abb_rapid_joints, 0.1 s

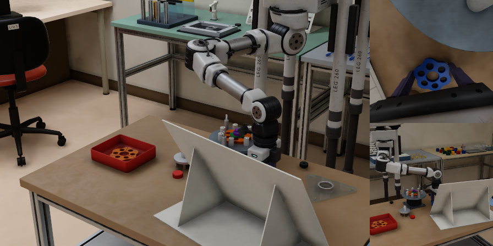R joints 30 90 -100 99 -91 80 -18, 731 170 793, 0 0 -100, -100 5 0, 85. Torso joints 599. Base. Camera 2000 778 1591, -75 -52 -40, -56 83 -1
MoveAbsJ [29.8,90.4,-99.5,98.7,-91.2,80.5,-18.4], vmax, fine, tool0;
g_MoveTo 84.7;
Set_torso [599.3];
Set_base [0.0,0.0,0.0];

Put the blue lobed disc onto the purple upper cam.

MoveAbsJ [29.9,90.8,-99.1,98.8,-90.7,80.8,-18.3], vmax, fine, tool0;
g_MoveTo 74.7;
Set_base [-0.1,-0.1,0.0];
